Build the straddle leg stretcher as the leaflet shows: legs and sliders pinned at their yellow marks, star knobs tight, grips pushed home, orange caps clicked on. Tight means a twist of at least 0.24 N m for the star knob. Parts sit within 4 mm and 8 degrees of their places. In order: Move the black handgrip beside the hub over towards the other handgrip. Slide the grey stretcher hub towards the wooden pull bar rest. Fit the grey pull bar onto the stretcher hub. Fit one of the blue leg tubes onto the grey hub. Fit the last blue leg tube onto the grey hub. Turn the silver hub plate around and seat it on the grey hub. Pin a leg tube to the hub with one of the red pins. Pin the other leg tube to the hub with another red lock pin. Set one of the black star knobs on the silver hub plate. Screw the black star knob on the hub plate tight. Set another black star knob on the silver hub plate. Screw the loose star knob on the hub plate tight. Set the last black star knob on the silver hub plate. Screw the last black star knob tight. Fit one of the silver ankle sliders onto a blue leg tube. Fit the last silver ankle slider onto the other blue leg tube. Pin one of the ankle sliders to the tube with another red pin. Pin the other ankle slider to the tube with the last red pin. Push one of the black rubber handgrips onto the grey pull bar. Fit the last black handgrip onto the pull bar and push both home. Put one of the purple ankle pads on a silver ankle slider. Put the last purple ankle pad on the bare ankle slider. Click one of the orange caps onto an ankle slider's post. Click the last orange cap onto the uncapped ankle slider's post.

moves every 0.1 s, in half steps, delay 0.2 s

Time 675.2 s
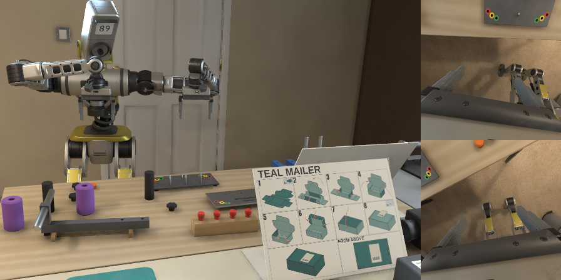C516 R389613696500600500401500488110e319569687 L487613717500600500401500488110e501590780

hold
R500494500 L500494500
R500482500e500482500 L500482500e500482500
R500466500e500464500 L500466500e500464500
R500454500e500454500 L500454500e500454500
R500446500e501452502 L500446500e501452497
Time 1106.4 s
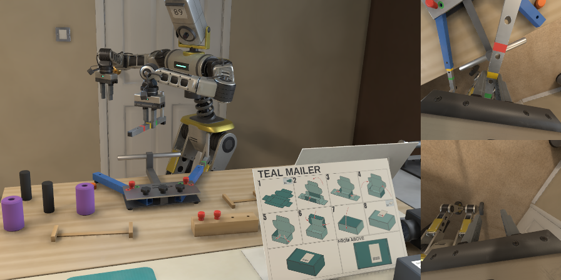C516 R370616813500600500422500562043e381578883 L434617685501600500408501539019e504576676

L504496500 B516499479
B508500496
R502498499 L506496499 B512500514
R501500497 B525501533
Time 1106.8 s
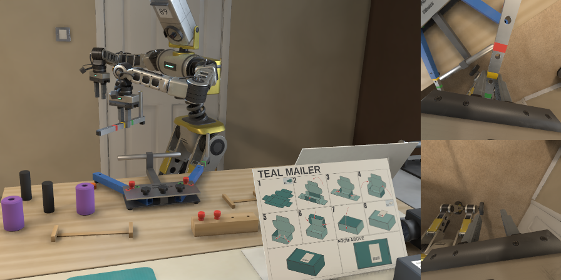C516 R364616817500600500426500568043e380578885 L419616684501600500411501546019e488576671

R497502493 B540502549
B549503558
L501500497 B550503560
B545502554
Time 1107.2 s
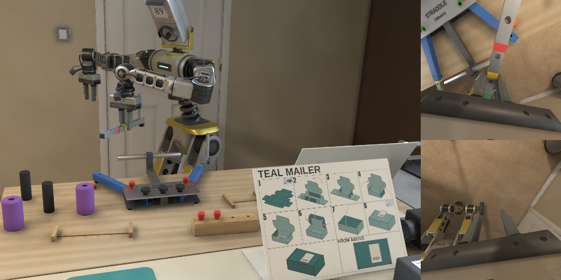C516 R351616792500600500418500557043e357578862 L422616668500600500406500534019e493576664

B534501542
B520500524
L500496504
R501498506
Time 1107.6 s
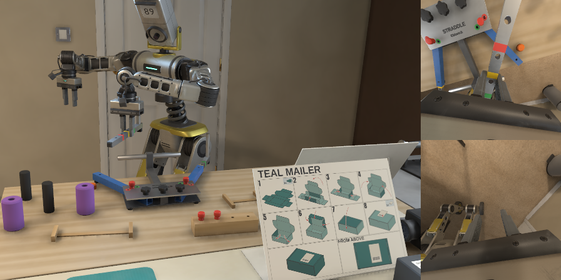C516 R340616767500600501412500547043e339578839 L427617653500600501402500522019e497576659

L499496503
hold
hold
hold
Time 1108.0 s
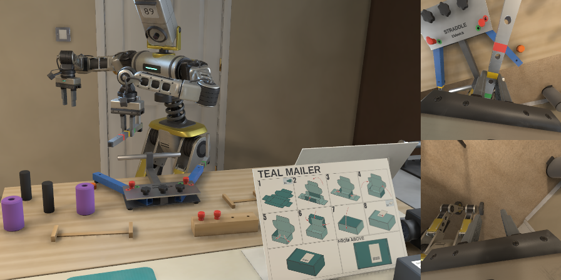C516 R340616767500600500411500546043e338578837 L427617654500600500402500521019e497576658

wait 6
L501498502
L503498503
hold
hold
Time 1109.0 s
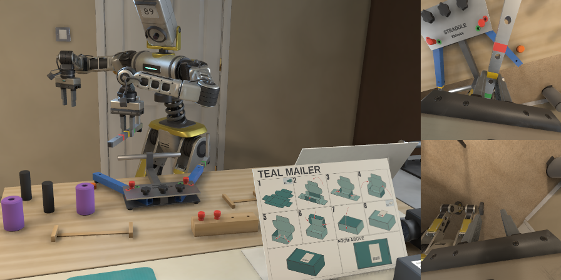C516 R340616767500600500411500546043e338578837 L427617654500600500402500521019e498576658

hold
L491502509500492500500
L480510518500484500500
L466520531500472500500
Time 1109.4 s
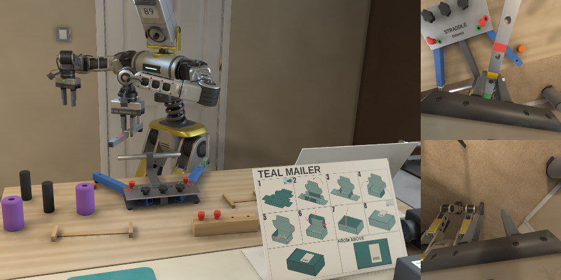C516 R340616767500600500411500546043e338578837 L428617654500600500402500521019e498576658

L453526541500460500500
L444532550500454500500
L441534553500452500500
L442534555500450500500
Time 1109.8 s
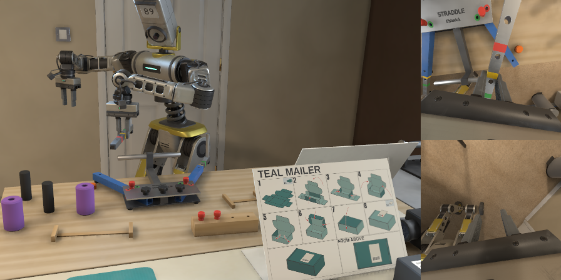C516 R340616767500600500411500546043e338578837 L419622661501600500400501496019e488580658

L442534555501450502500
L441532553501450502500
L441534553500450500500e439520517
L443532553500452500500e437516520
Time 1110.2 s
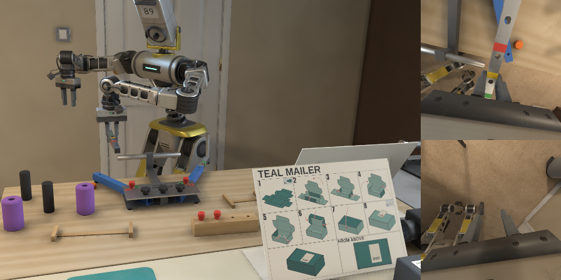C516 R340616767500600500411500546043e338578837 L406630673501600500409501460019e474585660

L447528548501456502500
L461522535501468502500
L475514522500480500500
L489504509500490500500
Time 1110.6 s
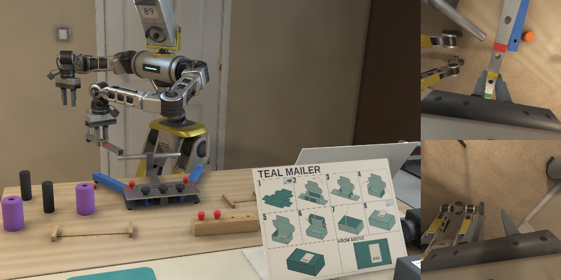C516 R340616767500600500411500546043e338578837 L395636682501600501426501433019e464588664

L497498503
hold
hold
hold
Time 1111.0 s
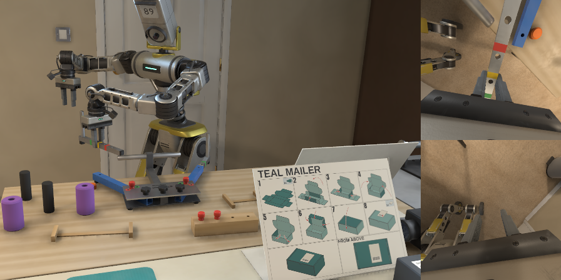C516 R340616767500600500411500546043e338578837 L392638685501600501432501426019e460590665

L488502503
L473508508
L451518518499500503500
L434526524
L424534526
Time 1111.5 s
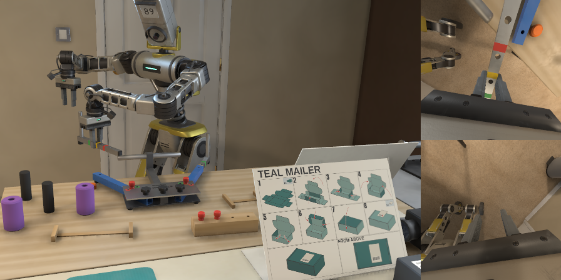C516 R340616767500600500411500546043e338578837 L389639686501600501432501426019e458590667

L420540523
L424546521
L429550517
L445560510
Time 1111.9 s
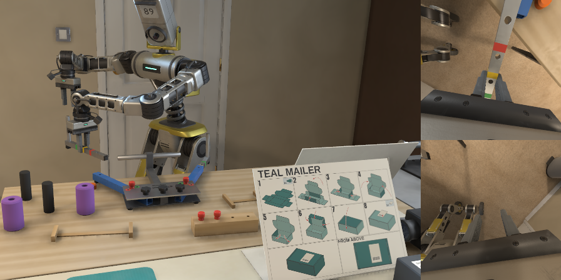C516 R340616767500600500411500546043e338578837 L371648691500600500432500426019e440593679

L465566501499498503500
L490548492e490512518
L505522487e506504495
L514506483e514500483
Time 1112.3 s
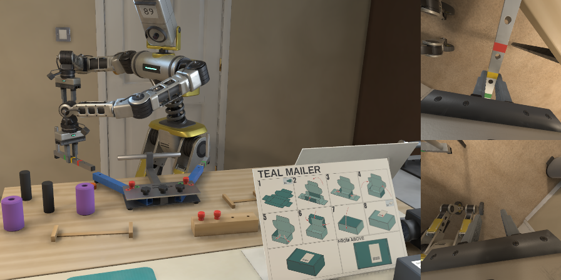C516 R340616767500600500411500546043e338578837 L361661693500600500433500426019e433596689

L518500485
L516498486
L516498486
L516498486
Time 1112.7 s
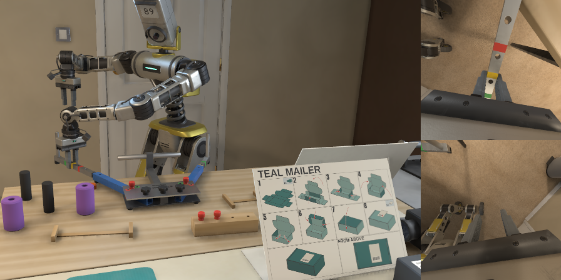C516 R340616767500600500411500546043e338578837 L364663689499600500433499426019e436596685

L514498487
hold
hold
hold
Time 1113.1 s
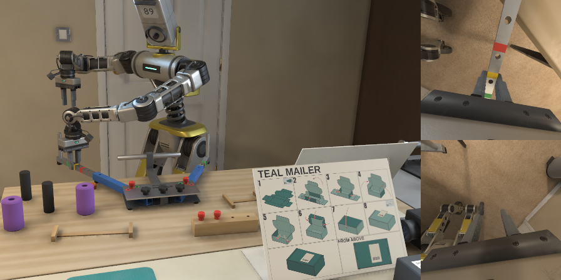C516 R340616767500600500411500546043e338578837 L367663687499600500433499426019e439597683

L500498500
L502498499
L508498494
L516498486
L528498474
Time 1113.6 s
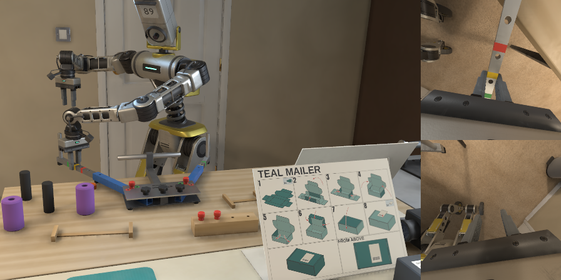C516 R340616767500600500411500546043e338578837 L367663686499600500433499426019e439597682

L539498465
L544498458
L546498457
L546498457
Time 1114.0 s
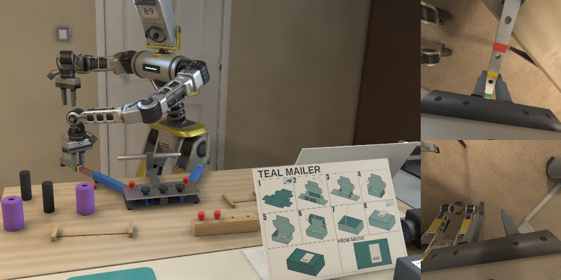C516 R340616767500600500411500546043e338578837 L374663680499600500432499426019e447598676

L548498456
L546498457e547492472
L542498461e544490476
L531498471
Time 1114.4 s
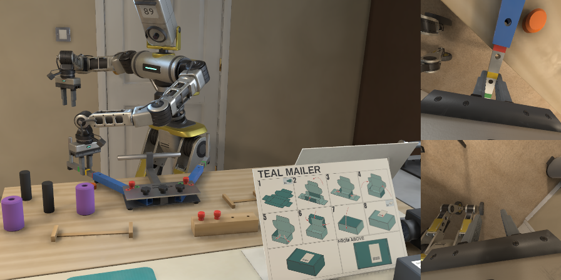C516 R340616767500600500411500546043e338578837 L383663672499600500433499426019e455598671

L520498482
L509498491
hold
hold
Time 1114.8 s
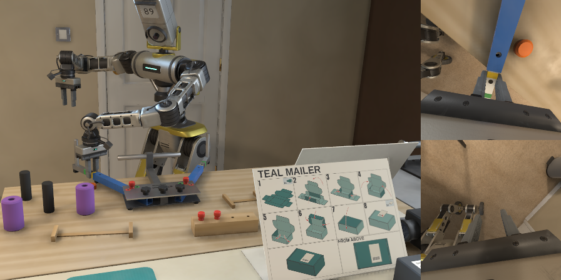C516 R340616767500600500411500546043e338578837 L390663665499600500433499426019e462597667

hold
hold
L501500502500500500517
hold
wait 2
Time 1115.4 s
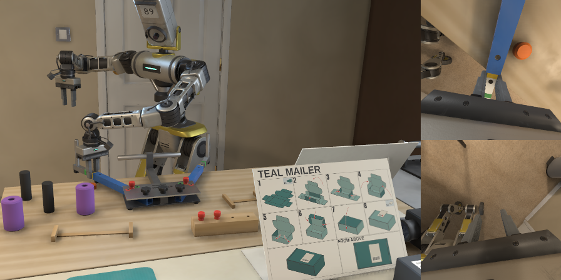C516 R340616767500600500411500546043e338578837 L391663665499600500433499426035e462597667

L500496500
L500488500
L499474498
L499460498
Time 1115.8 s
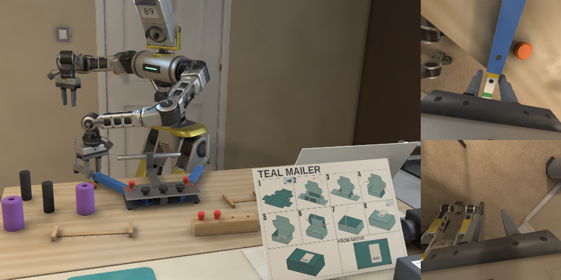C516 R340616767500600500411500546043e338578837 L391662665499600500433499426036e462597667

L500456500
L500468500
L500482500
hold
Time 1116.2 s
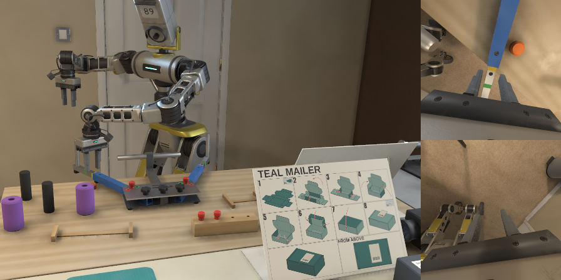C516 R340616767500600500411500546043e338578837 L391654665499600500433499426036e463594666

hold
hold
L510488493498502501500
L522476481496506500500
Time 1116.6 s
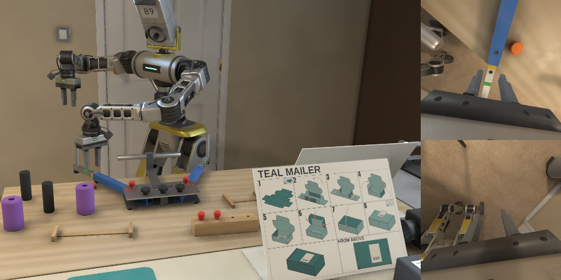C516 R340616767500600500411500546043e338578837 L391653665499600500433499426036e463593666

L548470461493510499500
L570470442490514498500e573472473
L588472427487518500500e587470474
L593474425486518498500e590474481
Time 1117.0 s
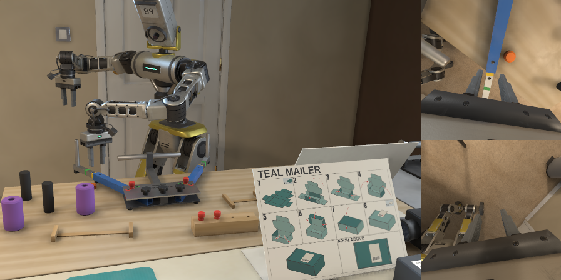C516 R340616767500600500411500546043e338578837 L398648659499600496429497430036e468591663

L597480423487518495500e589474488
L596482421487518495503
L596484421485518496500
L596484421485518496500
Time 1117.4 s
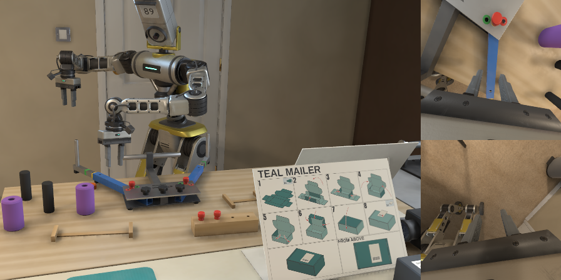C516 R340616767500600500411500546043e338578837 L421642641500599484419491442039e492584659

L596486421487518495500
L596486421487516495503
L598486420486516493500
L599486422486518493500
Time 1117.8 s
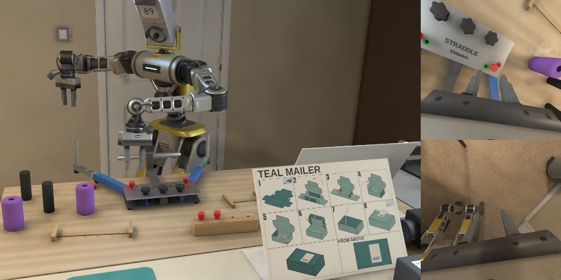C516 R340616767500600500411500546043e338578837 L440639626500597475412488454042e506581660

L597488423486518493500e558476522
L596490421486516493503
L596488421485516491500
L598490420485516491500
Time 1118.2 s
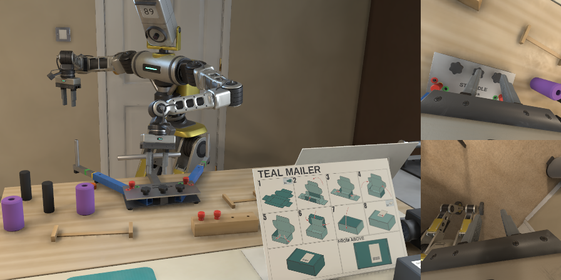C516 R340616767500600500411500546043e338578837 L463636607501593464406489468045e522575666

L598490420485516491500
L596490421485516491500
L597490423487516491500
L597490423487516491500
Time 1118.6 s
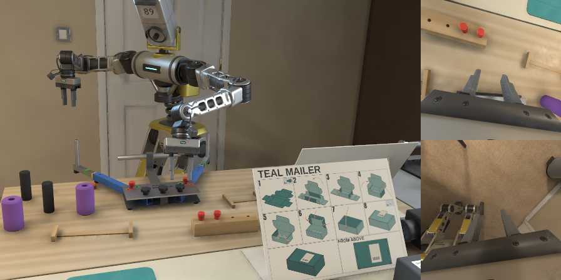C516 R340616767500600500411500546043e338578837 L485634590502589454402492481045e529574670

L593490425485516491500
L585492430487514491500
L563494449490510492500
L536496468493506494500
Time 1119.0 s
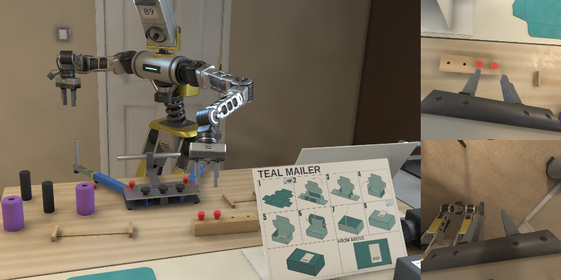C516 R340616767500600500411500546043e338578837 L505632574502584446400498493045e529574670

L516498486
L505500496
hold
hold
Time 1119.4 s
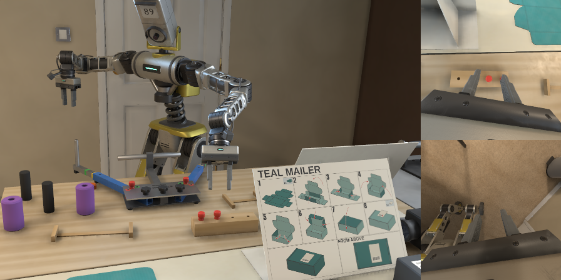C516 R340616767500600500411500546043e338578837 L511631570503582443400500495045e528575670

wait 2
L497508499
L497518497
L495534498
L494546496e484508494
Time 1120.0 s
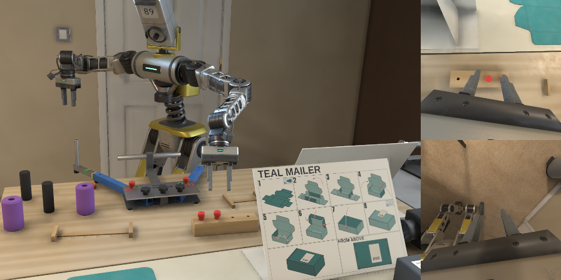C516 R340616767500600500411500546043e338578837 L510633570503582443400500495045e528575669

L496556495e481514491
L499560498e481518493
L498560501
L500552500
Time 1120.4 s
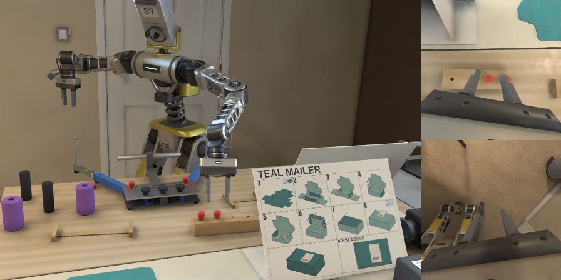C516 R340616767500600500411500546043e338578837 L509645569503582443400500495045e524579667

L500540500
L500524500
hold
L500502500
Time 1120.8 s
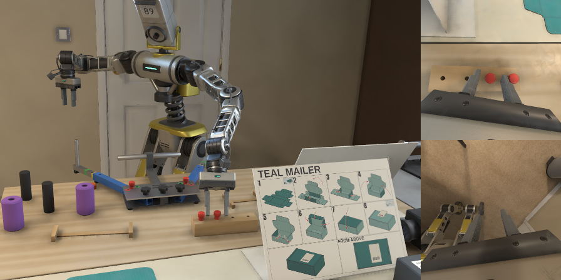C516 R340616767500600500411500546043e338578837 L509653569503582443400500495045e521582666

hold
L498500501498502501460
L498500501500502500460
L502500499500500500460
L499500498500500500490
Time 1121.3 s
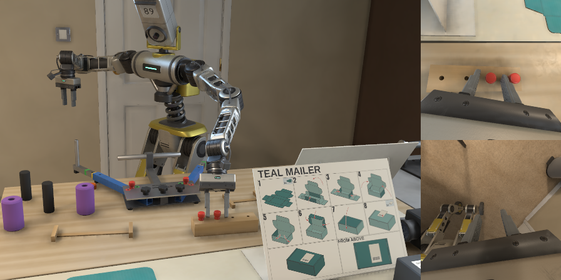C516 R340616767500600500411500546043e338578837 L509654569502582442400500496028e521583667

L500500500500500500490
L500498500500500500490
hold
L500500500
hold
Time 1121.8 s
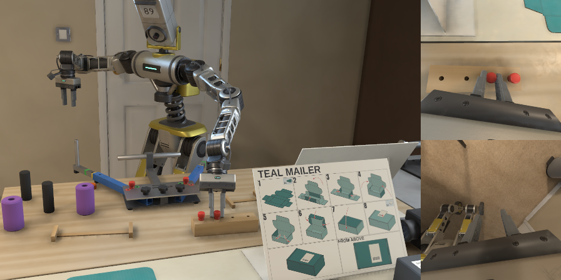C516 R340616767500600500411500546043e338578837 L509654569502582443400500496020e521583667

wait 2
L500490500
L500476500
L500456500
L500442504502502499500
L496440524507516492500
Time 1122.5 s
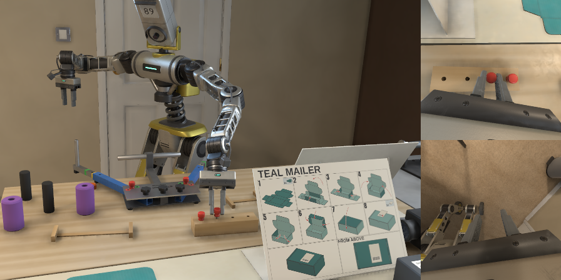C516 R340616767500600500411500546043e338578837 L509650569503582443400500496020e522582667

L494450549516532482500
L491468572522548477500
L488482589528558474500
L488490598529562476500
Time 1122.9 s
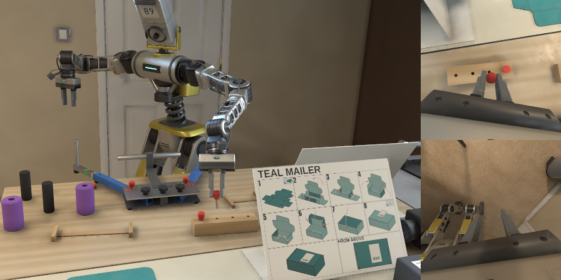C516 R340616767500600500411500546043e338578837 L508638578500587451402511518020e531574672

L487492601528564479500
L487496601528566480500
L487496601527568483500
L487496601528568489500
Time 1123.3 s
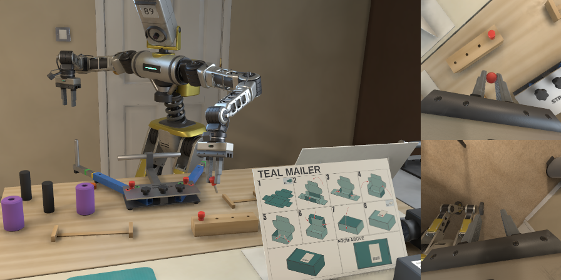C516 R340616767500600500411500546043e338578837 L505636597497594467420518557020e538570677

L487498602527568492500
L487498601525570497500e525490526
L487498601526570499500e521492526
L487498601526570504500e520494524
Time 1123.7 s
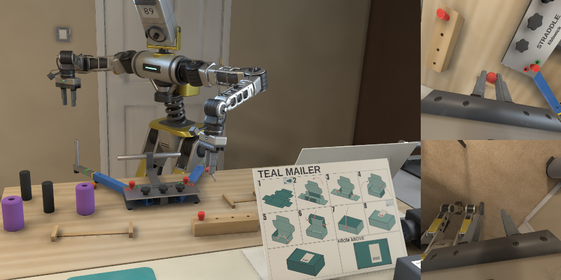C516 R340616767500600500411500546043e338578837 L502635621493599491466507594020e545565685

L487498602525570506500
L486498603523570512500
L486500603522568514500
L487500601522568519500
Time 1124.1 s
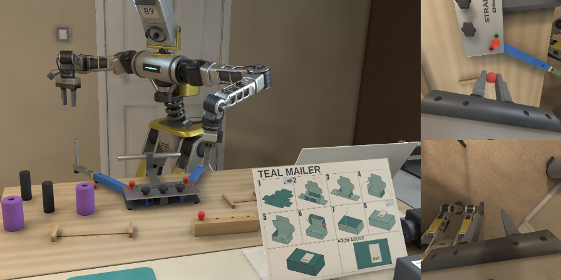C516 R340616767500600500411500546043e338578837 L499634640490599509510492599020e548564689

L488500600523568520500
L487500601522566523500
L487502601521564528500
L488504598519562533500
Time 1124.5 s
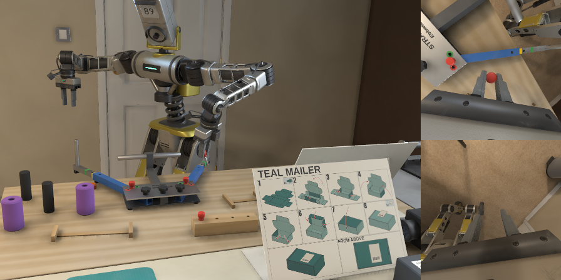C516 R340616767500600500411500546043e338578837 L496634661487594530559483579020e551562694

L489508595518560534500
L490520579516550530500e505506506
L492532559512538525500
L494534531507522516500
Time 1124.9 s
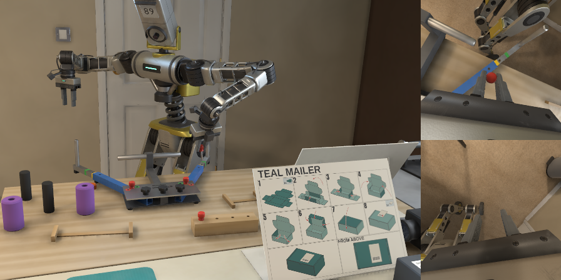C516 R340616767500600500411500546043e338578837 L493636682484586549590492543020e553560697

L500526509
L500514500
hold
L500500500
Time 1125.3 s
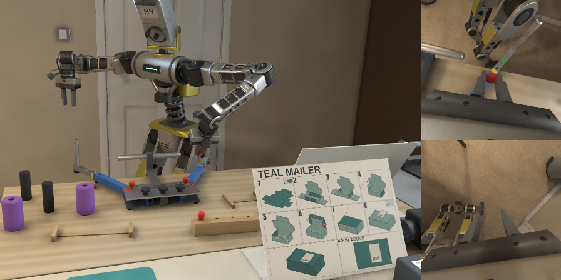C516 R340616767500600500411500546043e338578837 L492642688483582555595500530020e552562696

hold
hold
L501506493
L501512488
L498514492
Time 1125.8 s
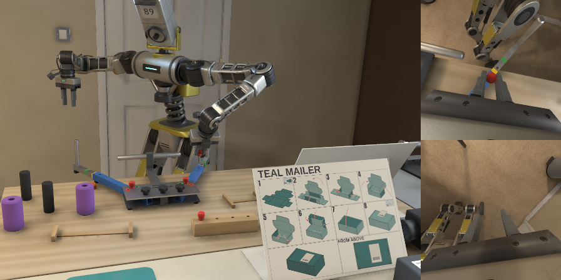C516 R340616767500600500411500546043e338578837 L492643687483582555595500530020e552562695

L497514499
L497512503
L496510506
L497510503
